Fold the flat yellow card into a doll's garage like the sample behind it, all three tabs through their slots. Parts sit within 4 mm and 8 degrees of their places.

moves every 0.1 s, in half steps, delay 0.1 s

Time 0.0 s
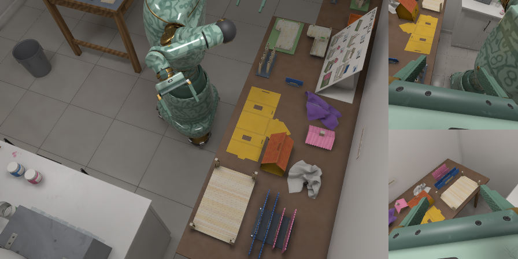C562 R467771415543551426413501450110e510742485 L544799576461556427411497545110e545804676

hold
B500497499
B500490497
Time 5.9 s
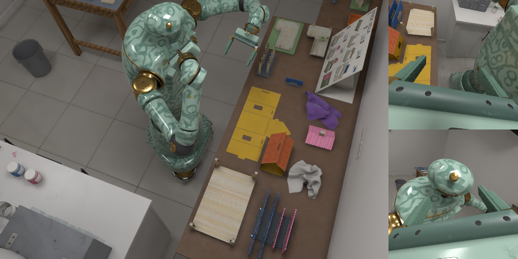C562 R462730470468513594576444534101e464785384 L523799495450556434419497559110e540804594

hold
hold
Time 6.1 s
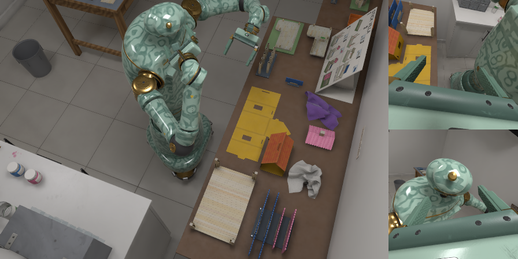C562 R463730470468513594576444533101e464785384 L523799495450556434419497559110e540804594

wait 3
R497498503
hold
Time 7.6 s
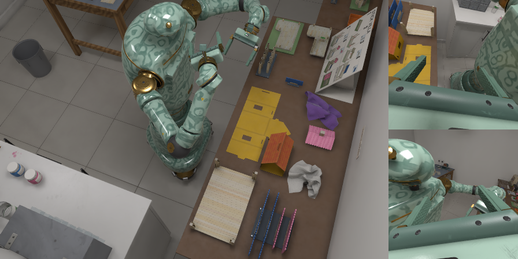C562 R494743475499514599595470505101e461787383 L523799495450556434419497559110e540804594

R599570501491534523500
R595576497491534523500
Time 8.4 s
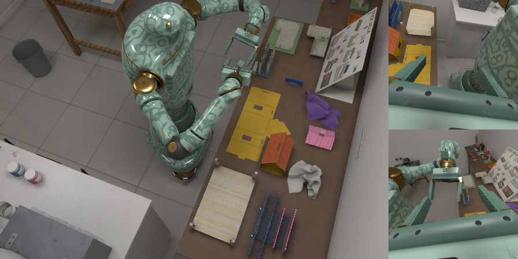C562 R530777471535532588593499463098e459790382 L523799495450556434419497559110e540804594

R558602476487530519500
R553606473486528517500
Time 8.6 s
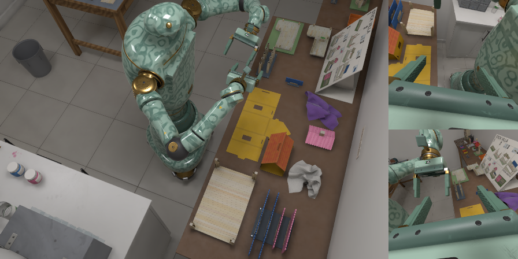C562 R535784470540536584590503456098e459790382 L523799495450556434419497559110e540804594

R546608471486528517500
R538610470485528516500
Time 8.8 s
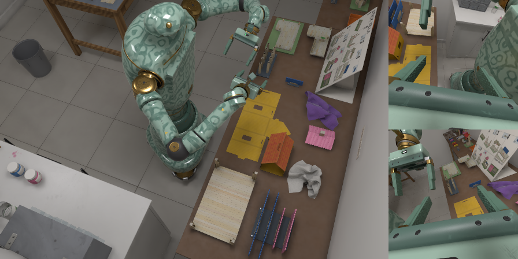C562 R541796467546543578585506447098e459791382 L523799495450556434419497559110e540804594

R532610467483526517500
R526610466482526516500
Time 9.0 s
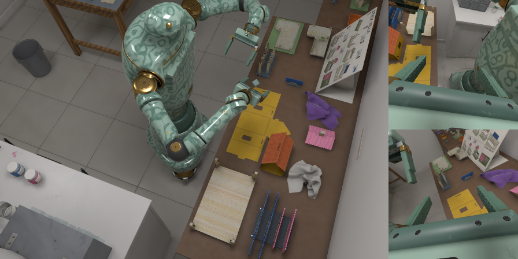C562 R545807464550549571579508439098e459793382 L523799495450556434419497559110e540804594

R521612466483524514500
R512612465482524513500
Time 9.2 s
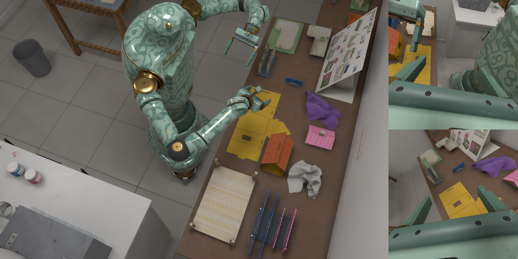C562 R548819460553556563572509432098e460794383 L523799495450556434419497559110e540804594

R507612462482522513500
R501612462481520511500
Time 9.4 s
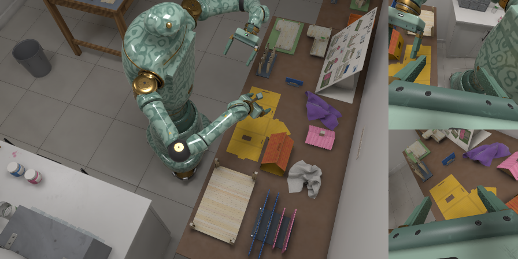C562 R549830456555562555566508425098e460796383 L523799495450556434419497559110e540804594

R496612461481520511497e501520504
R488610462479518510500
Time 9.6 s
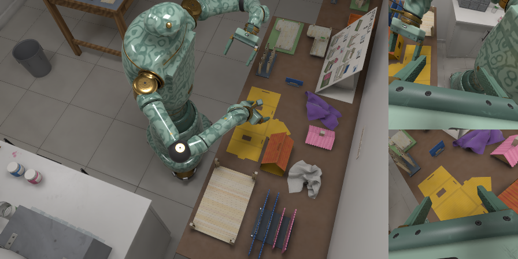C562 R549845451556569545559505419098e460800384 L523799495450556434419497559110e540804594

R483600465481516509500
R486564478488510505500
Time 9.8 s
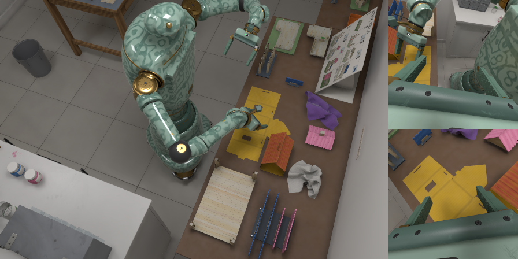C562 R548856448556574537554501416095e460803384 L523799495450556434419497559110e540804594

hold
hold
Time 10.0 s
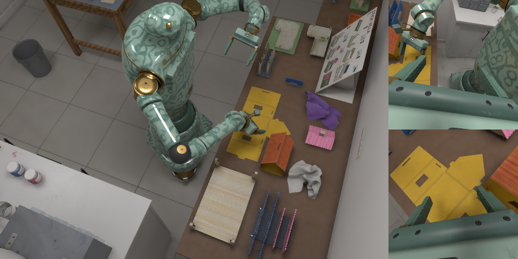C562 R547859446556575535552500415095e459804384 L523799495450556434419497559110e540804594

R500498500498500501500
hold
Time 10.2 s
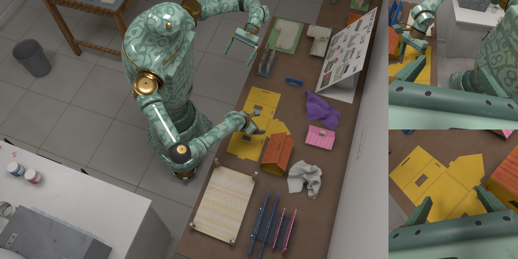C562 R547859446556575535552500415095e459804384 L523799495450556434419497559110e540804594

hold
hold
L525514468502486506494
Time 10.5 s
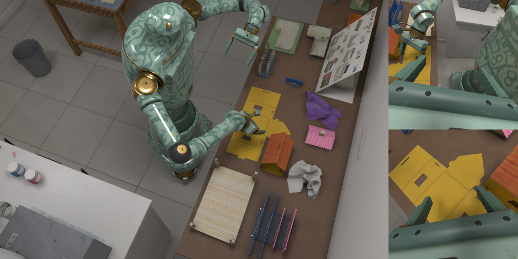C562 R547859446556576534552500415095e459804384 L523799495450556434419497559110e540804594

L551530434506472513487
L564542418507464518500
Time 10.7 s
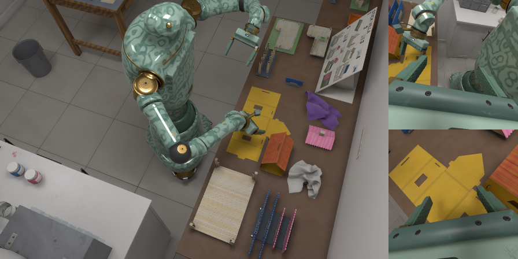C562 R547859447556576534552500415095e460804384 L525800493452556432417496556104e540804593

L565548420507464515493
L563554426508464512500
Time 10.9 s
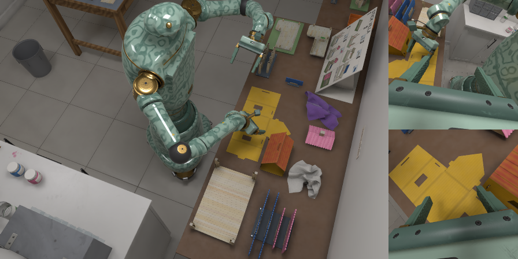C562 R547860446556576534552500415095e460804384 L533805483458555428410487542090e542808585

L563558429508462512493
L563562432509462511500
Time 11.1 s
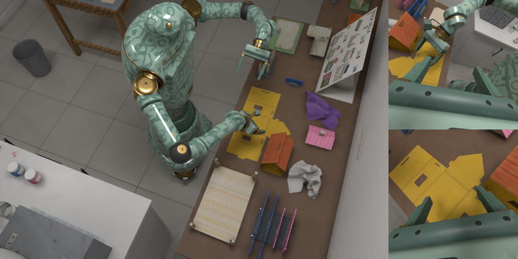C562 R547859446556576534552500415095e460804384 L540811475465555425407482531083e543810580

L563564435508464509493
L563568438507464505500
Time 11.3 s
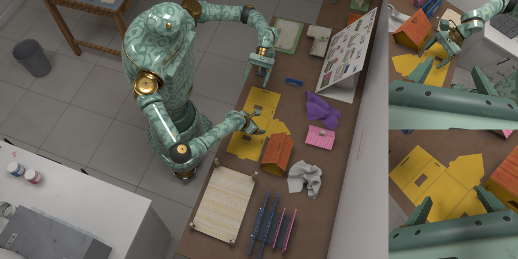C562 R547859446556576534552500415095e460804384 L546818468472557422404477518076e543812575

L564572442507464502492
L565576446507464499500
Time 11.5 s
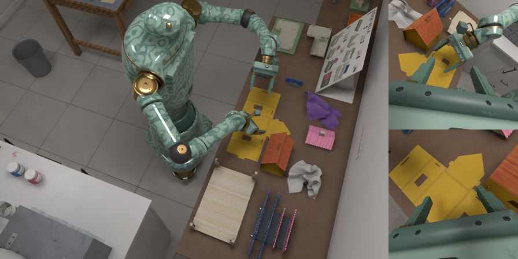C562 R547859446556576534552500415095e460804384 L551823463478558421404475508076e543813573

L566578451506466498492
L567578455505466493500
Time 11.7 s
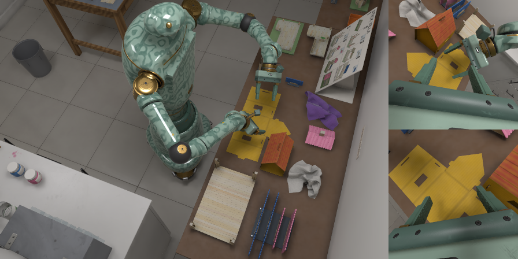C562 R547859446556576534552500415095e460804384 L558831457488560421403475496068e543816568

L570576458505466490489
L575574461501468486500
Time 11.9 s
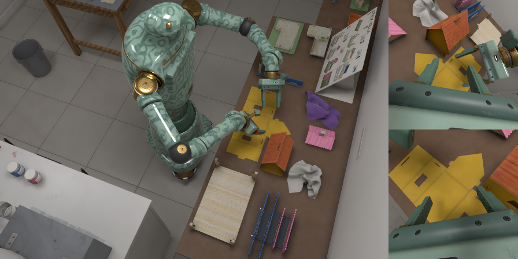C562 R547859446556576534552500415095e460804384 L566841452501562421404477481049e541820561

L579568466500472482489
L579558472497476476500
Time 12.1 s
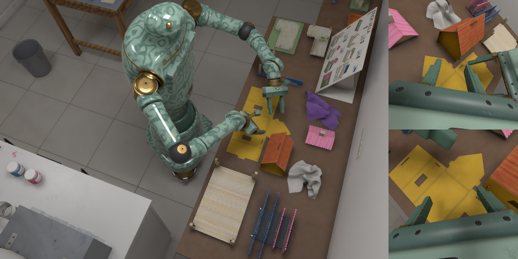C562 R547859446556576534552500415095e460804384 L574849447512562422406482471038e539822556

L573544474496482474500
L545526485497490481500
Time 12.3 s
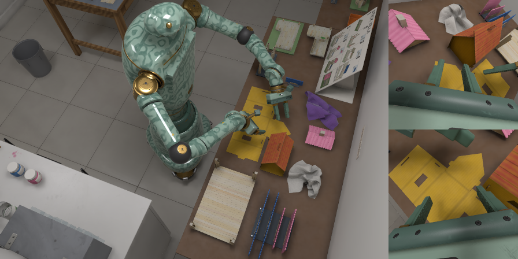C562 R547859446556576534552500415095e460804384 L582855445523560423407490464038e538824551

L517508496
hold
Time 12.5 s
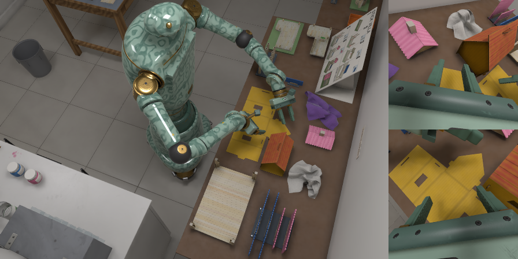C562 R547859446556576534552500415095e460804384 L586857443528558423408494462038e537825550

hold
hold
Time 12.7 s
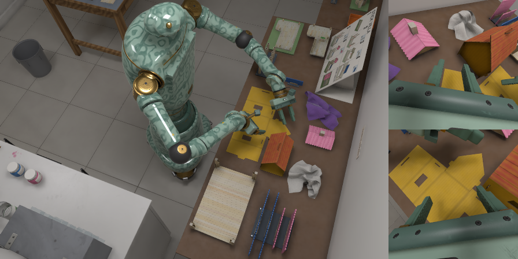C562 R547859446556576534552500415095e460804384 L586857443528558423408495462038e537825550

hold
R495528507500498500500 L497532503
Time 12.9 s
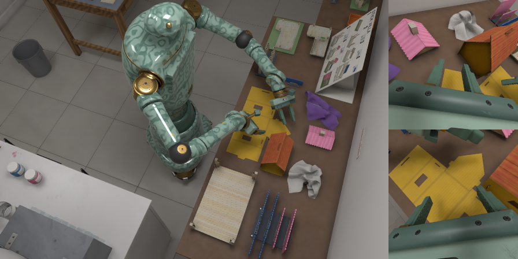C562 R547859446556576534552500415095e459804384 L586857443528558423408495462038e537825550

R491556514 L494566505
R490572516500496500500 L492586507
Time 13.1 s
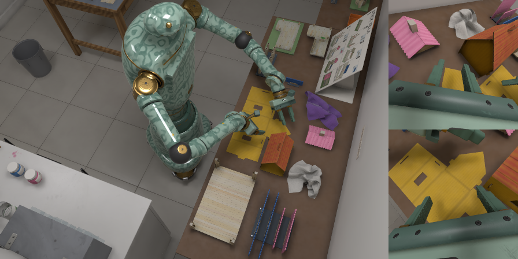C562 R547863447555576535553500415095e460805385 L586861444528558423408495462038e537826550

R492568515 L494578505
R492552509500498500500 L495558504
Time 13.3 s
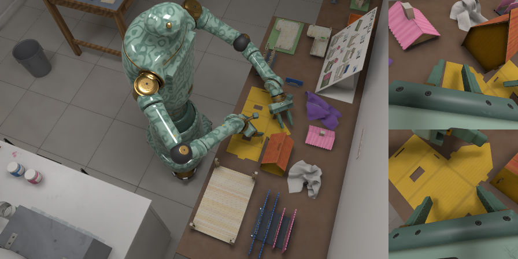C562 R546872449555575536554500416095e460811387 L585872444528558423408495462038e533831548

R495530504 L497532503
R498512501 L498512501
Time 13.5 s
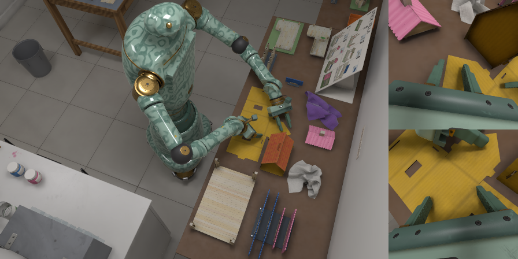C562 R546875450555575536554500416095e460813388 L585876444528558423408495462038e532832547

L500504500500498500500
hold
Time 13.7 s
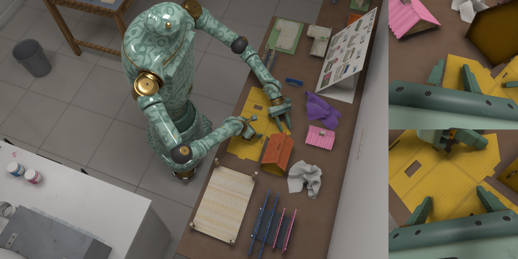C562 R546875450556575536554500416095e460813388 L585876444529557423408495462038e532832547

hold
R497510500 L493502498
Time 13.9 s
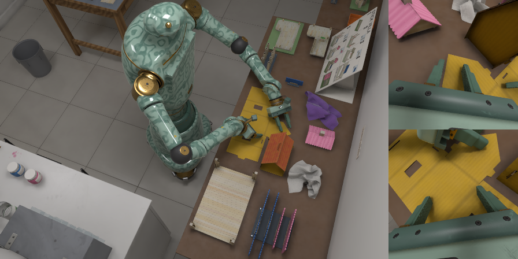C562 R546875450556575536554500416095e459813388 L585876444529557423408495461038e531832547

R497512500 L489502496
L486500496
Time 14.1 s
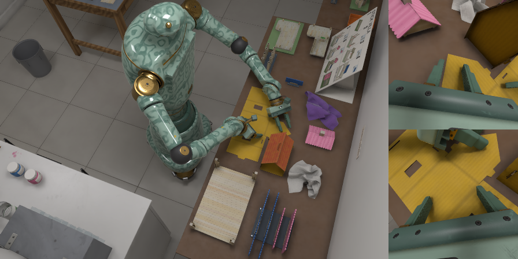C562 R546875450556575536554500416095e459813388 L584876444529557423408495461038e531833548

L489498496500500503500
L492492497498502507500
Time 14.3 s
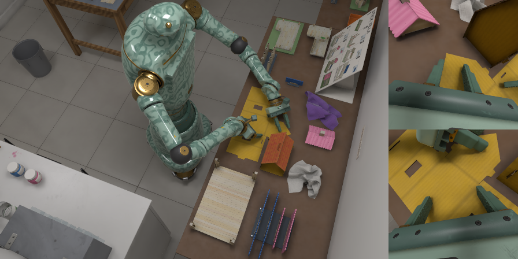C562 R545875450556575536555500416095e459813388 L583876444530557424408495461039e531833548

L492480497496504511500
L490466498495506515500
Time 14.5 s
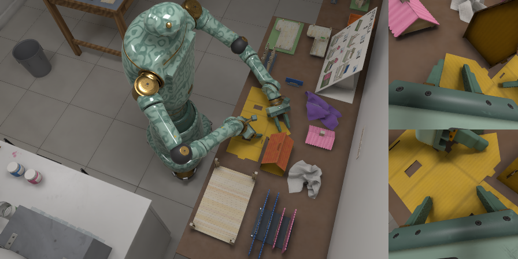C562 R545875450556575536555500416095e459813388 L583876444528557423408493461039e531833548

L486456499492508518500
L480450501493514517500
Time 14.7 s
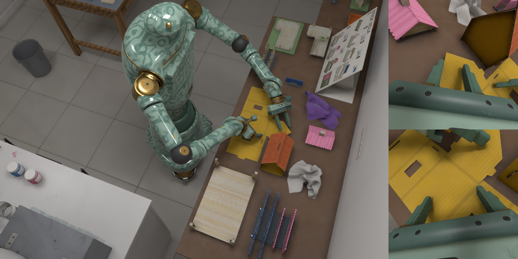C562 R545875450556575536554500416095e459813388 L583871444523557421408486464039e533831550

L480454501496516514500
L496482501496508511500
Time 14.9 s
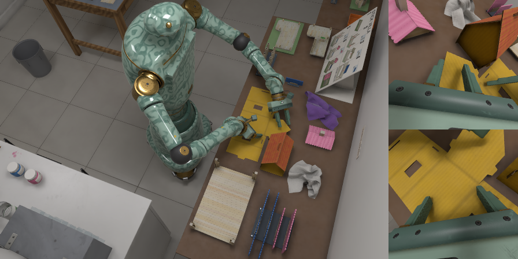C562 R545875450556575536554500416095e459813388 L581866445515557419407481469038e535829551

L520512501497496508500
L528544502497488505500
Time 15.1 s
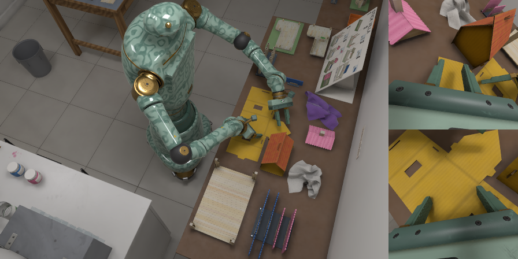C562 R545875450556575536554500416095e459813388 L581866445514556418407479469038e535828551

L523558499498486504500
L511544498500490503500
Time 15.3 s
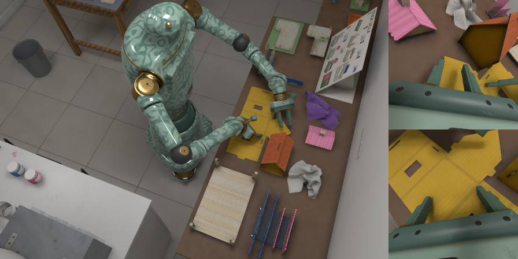C562 R545875450556575536554500416095e459813388 L584871445517556419409476465038e534829549

hold
hold
